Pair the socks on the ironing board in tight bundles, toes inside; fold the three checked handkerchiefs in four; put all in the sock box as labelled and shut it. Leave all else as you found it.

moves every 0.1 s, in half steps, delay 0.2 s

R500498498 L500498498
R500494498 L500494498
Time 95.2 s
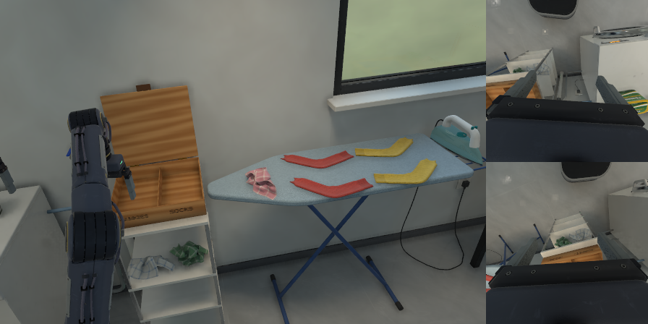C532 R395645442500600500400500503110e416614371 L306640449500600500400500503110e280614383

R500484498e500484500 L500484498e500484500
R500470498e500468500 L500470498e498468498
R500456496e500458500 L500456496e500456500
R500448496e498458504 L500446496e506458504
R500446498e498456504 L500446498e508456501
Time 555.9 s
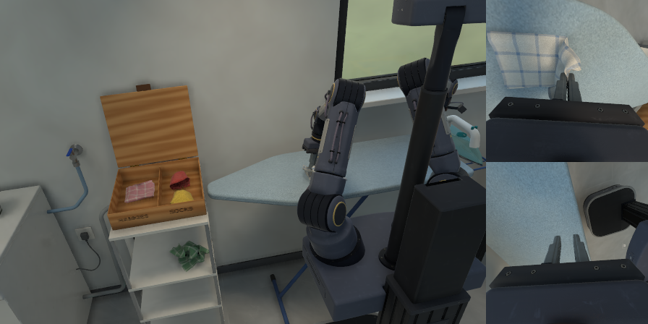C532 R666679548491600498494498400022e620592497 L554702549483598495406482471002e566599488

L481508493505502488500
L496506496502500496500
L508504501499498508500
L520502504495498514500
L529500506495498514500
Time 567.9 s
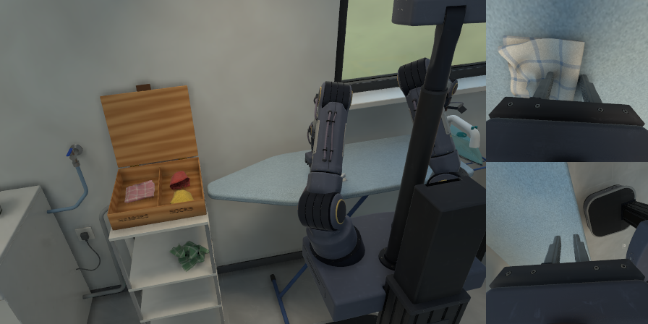C532 R666679548491600499494498400022e620592497 L564717552503600501404503471040e560603495

L502506498498500502495
hold
L502506498500500500497
hold
L502508498500500502495
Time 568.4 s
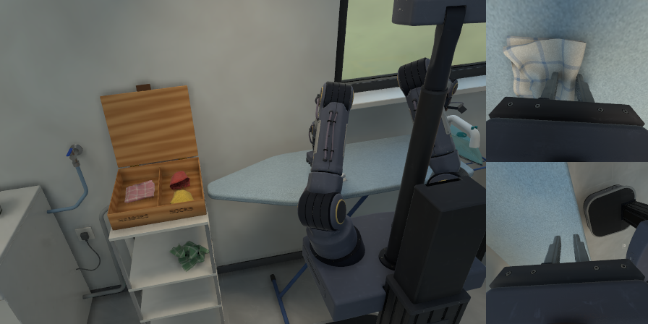C532 R666679548491600499494498400022e620592497 L565717552503600501404503471028e560603495

L504508500
L504508498498500500495
L506508500
L506508500500500500494
L508508499
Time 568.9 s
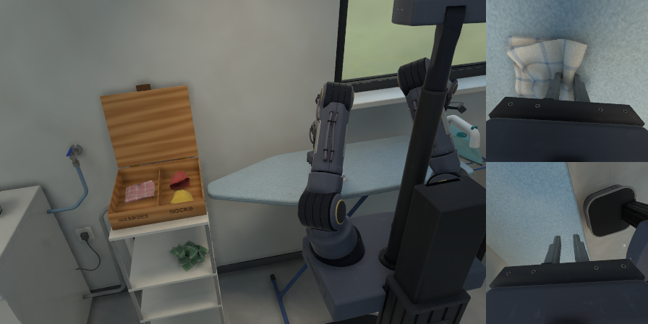C532 R665679548491600499494498400022e620592497 L566716553503600500404503471021e561604496

L508508497500500500494
L508508497
L508508499500500500493
L510510499500500500493
L508510499500500500494
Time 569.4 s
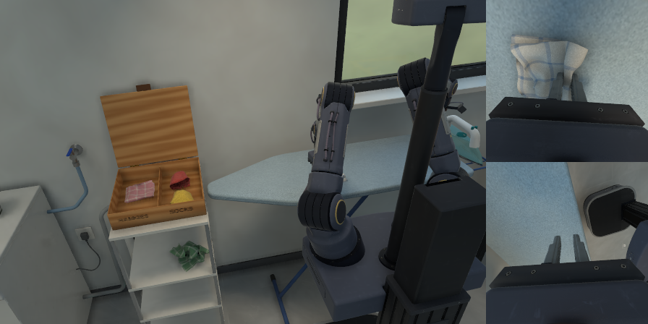C532 R665679548491600499494498400022e620592497 L567716553503600501404503471012e562604495

L510508499500500500494
L508508499500500500495
L506508500500500500495
hold
hold
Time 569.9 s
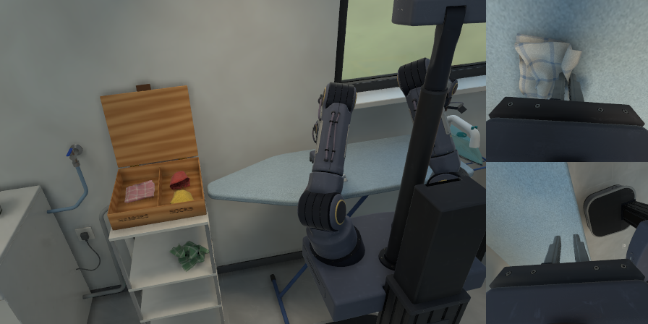C532 R665679548491600499494498400022e620592497 L569716553502600501404502471007e563604496

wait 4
L504504500
L506500500500502498500
L508494499
L508488499
L508482499
L508480499
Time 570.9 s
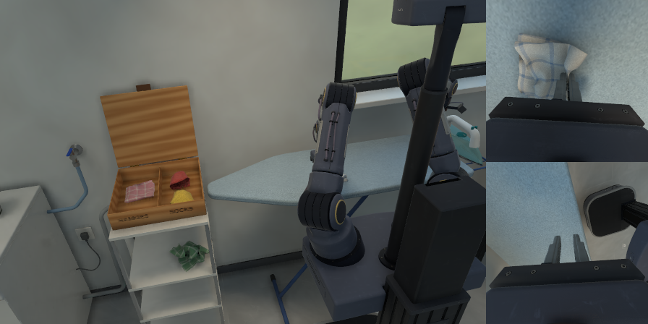C532 R666679548491600498494498400022e620592497 L570715554503600500404503471003e563604495

L510478501
L514476503500498500500
L518474505500496502500
L522472504500496502500
L524470504500496502500
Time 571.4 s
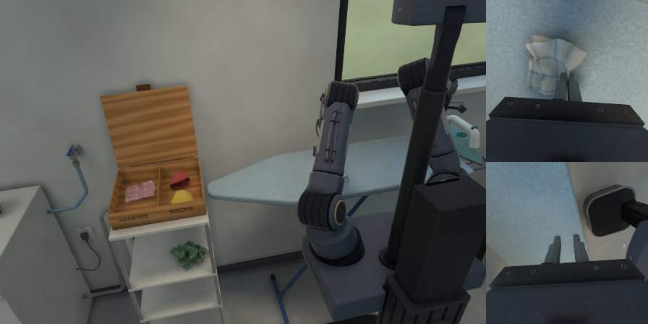C532 R666679548491600499494498400022e620592497 L574710555502600500405502470003e565602493

L520468504
L516466505500498502500
L510464503500494502500
L502460500500490500500
L494454498500484500500
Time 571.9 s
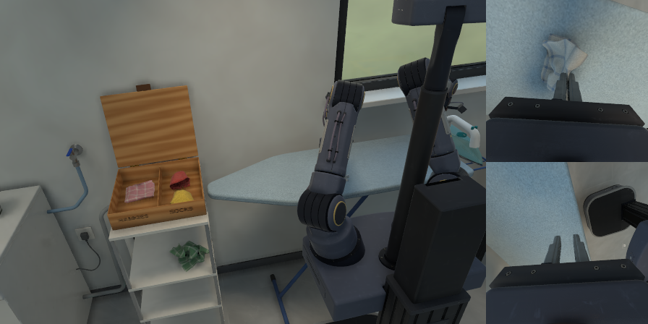C532 R666679548491600499494498400022e620592497 L579701556501600500406501467003e567601490

L488450499500482500500
L486452501500482500500
L484458499500482500500
L482464499500480500500
L482474499500476500500
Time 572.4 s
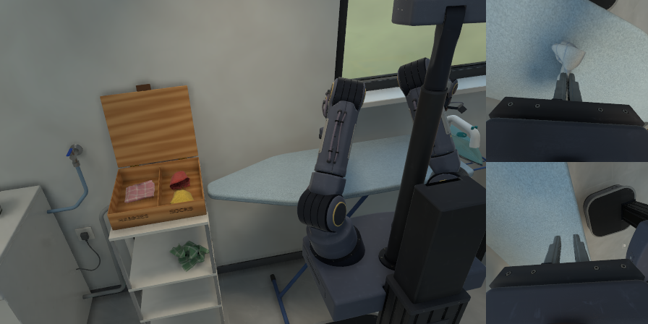C532 R666679548491600499494498400022e620592497 L576689557500600500412501452003e566597486

L480482500500472500500
L476486500500470500500
L474486500500470500500
L472486498500470500500e502500498
L470488498500470500500e502500498
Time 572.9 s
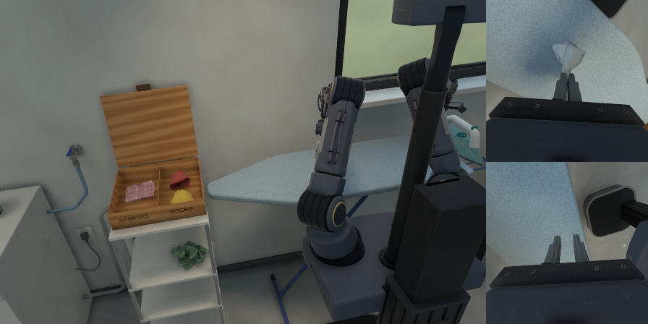C532 R666679548491600499494498400022e620592497 L571684557500600500426501432003e565596484

L468488499500470500500e498498500
L466488499500470500500e494498502
L462490499500470500500e492498503
L460490499500470500500e492500503
L458490499500470500500
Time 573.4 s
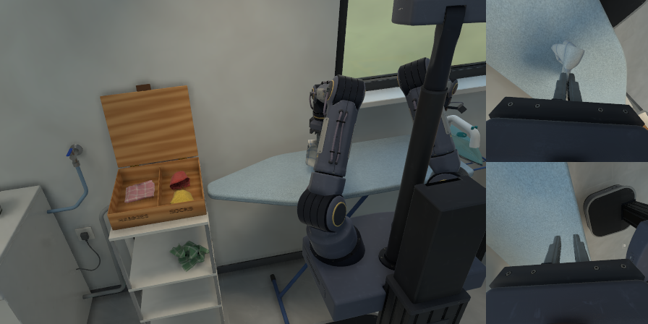C532 R666679548491600499494498400022e620591497 L562681557500600500448500415003e564595484

L458492499500470500500
L454492498500470500500
L452492498500470500500
L450494498500470500500
L450494500500470500500
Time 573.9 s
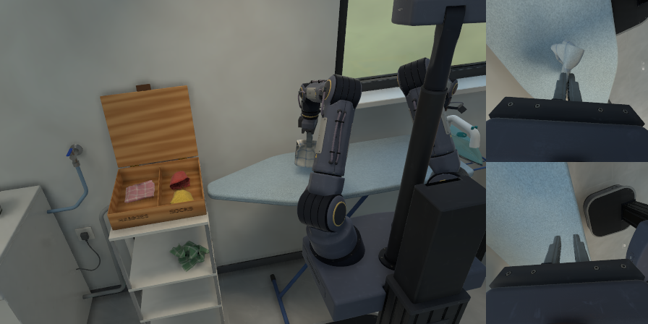C532 R666679548491600499494498400022e620592497 L552679558500600500471500404003e562595484

L446494498500470500500
L444496498500470500500
L440498499500470500500
L440496499500472500500
L438498499500472500500
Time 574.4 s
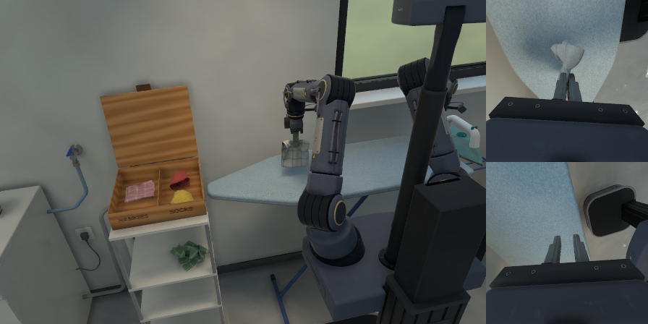C532 R666679548491600499494498400022e620592497 L538678558501600500499500400003e557595486

L440498499500472500500
L460498497500482500500
L486498497
hold
hold
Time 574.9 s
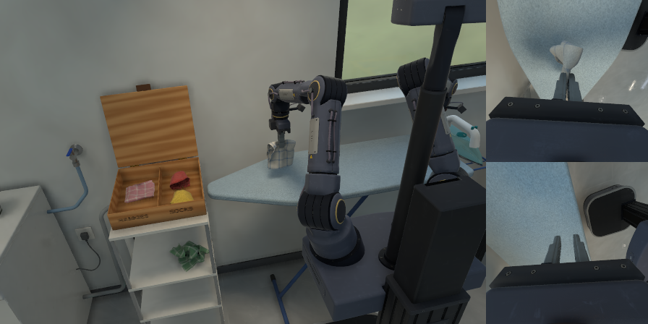C532 R665679548491600499494498400022e620592497 L524678558501600500519500402003e552596489

hold
hold
hold
L502500498
L502500498500498500500
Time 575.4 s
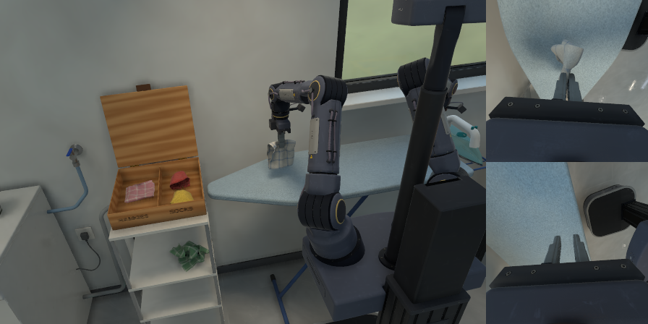C532 R665679548491600499494498400022e620592497 L525678558501600500519500402003e552596489

hold
hold
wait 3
B500504500
B501510500
B501518500
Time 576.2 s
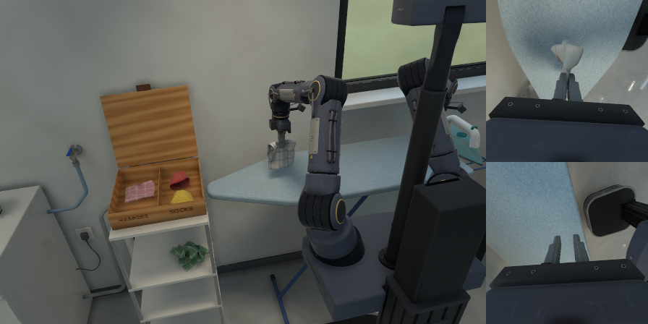C532 R665679548491600499494498400022e619592497 L525678558501600500520500402003e552596489

B502526500
B502533500
B503539500
L498498498 B503545499
B503551499
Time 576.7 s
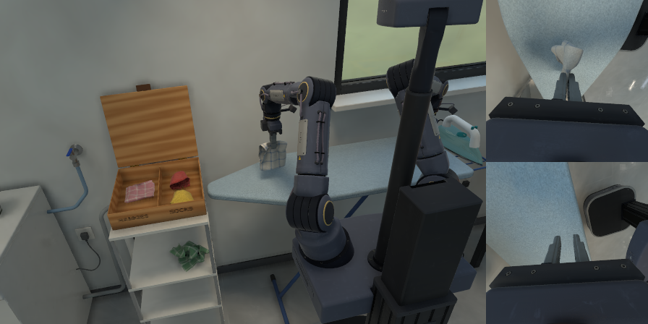C532 R655679547491600499494498400022e609591495 L514678557501600500520500402003e542596487

B503557500
B504560500
B505566499
B505568499
B504571500
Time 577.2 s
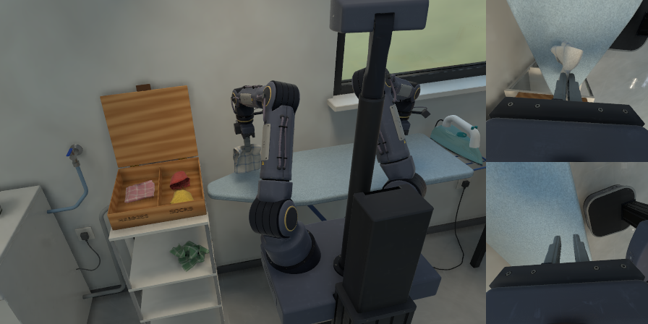C532 R624679542491600499494498400022e574592491 L483678553501600500520500402003e507596483

B504572500
B505574499
B505573499
B505573500
B505572500
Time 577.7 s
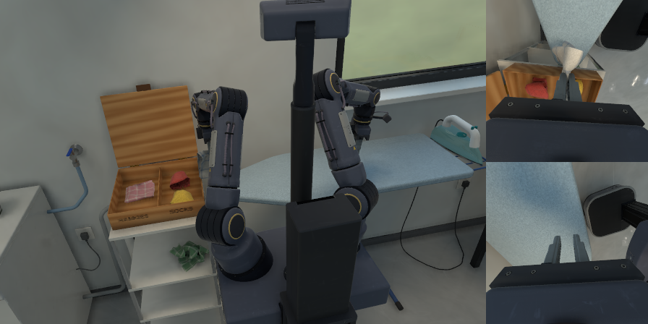C532 R586679537491600499494498400022e536592486 L445678548501600500520500402003e469596478

B505570499
B504566499
B503560500
B503558500
B504552500
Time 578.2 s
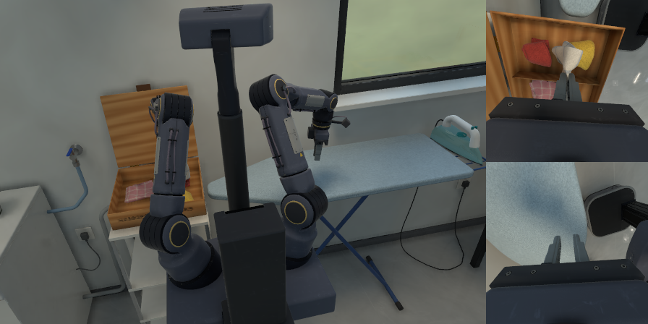C532 R550679533491600499494498400022e501592481 L409678543501600500519500402003e434596473

B503546500
B503540500
B502534499
B502526499
B501518500
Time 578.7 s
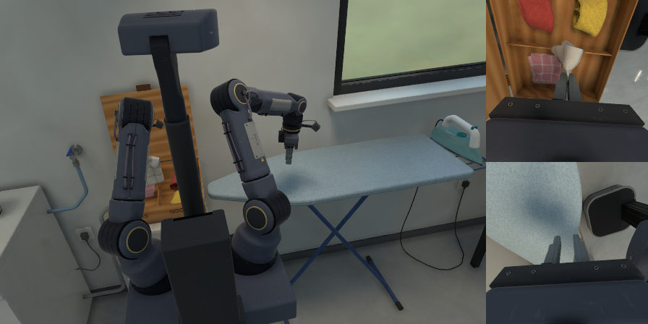C532 R525679529491600499494498400022e477592478 L384678540501600500519500402003e410596471

B501511500
hold
hold
hold
hold
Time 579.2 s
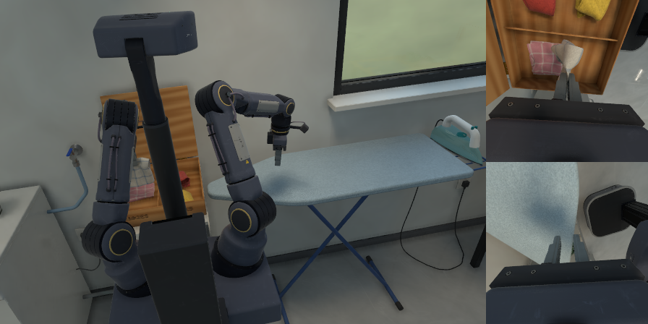C532 R518679528491600499494498400022e472592478 L377678540501600500519500402003e405596470

hold
L489516509
L479532518
L476538522
L477534520
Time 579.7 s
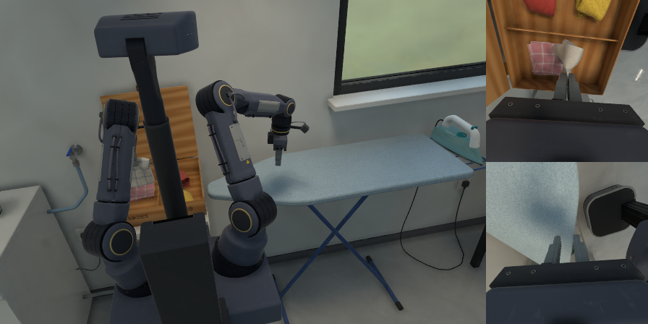C532 R518679528491600499494498400022e472592478 L376681541501600500519500402003e404598473

L481534516
L485532513502500502500
L489528509
L490526503
L494526498
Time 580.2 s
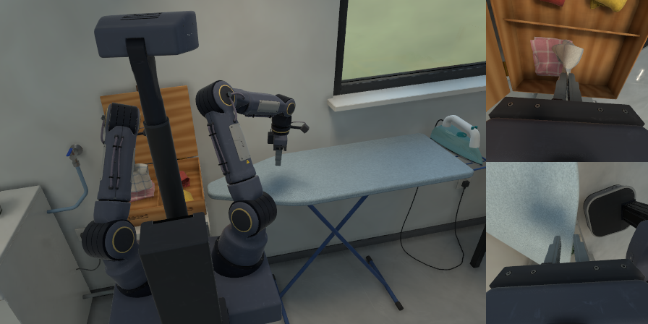C532 R518679528491600499494498400022e472591478 L371690546500600500519500402003e402604480

L498526496502500500500
L498522496504500502500
L498520496504500502500
L500520496504500500500
L500520494504500500500
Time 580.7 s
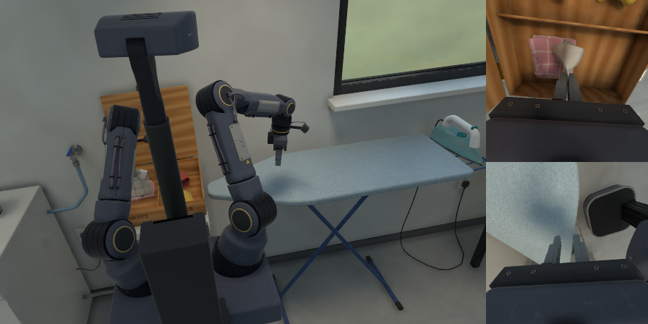C532 R518679528491600499494498400022e472591478 L370697546499600502519502402003e402605481

L501518488506500502500
L505516482508500501500
L506514471510500501500
L505516465510500503500
L505516465508500503500
